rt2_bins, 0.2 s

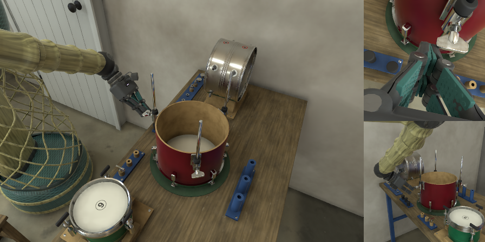R 773 -271 915, 63 -32 -71, -45 -89 1, 0. Base. Camera 904 -971 1556, 2 71 -70, 100 0 2

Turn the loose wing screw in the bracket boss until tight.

0 125 131 129 127 129 129 254 128 128 128
